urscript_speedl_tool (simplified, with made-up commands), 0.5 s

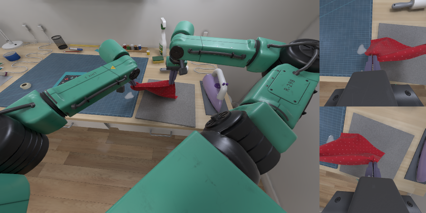R 60 378 434, -7 99 15, 100 6 8, 2. L -135 379 422, 1 89 45, 100 -2 2, 2. Camera 1405, 0 81 59, 100 0 0

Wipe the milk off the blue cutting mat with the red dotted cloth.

right: speedl(in_tool([0.083, -0.075, -0.024, 0.06, 0.25, -0.17]), a=5)
right: rq_move(243)
left: speedl(in_tool([0.061, -0.074, -0.021, 0.05, 0.16, -0.11]), a=5)
left: rq_move(242)
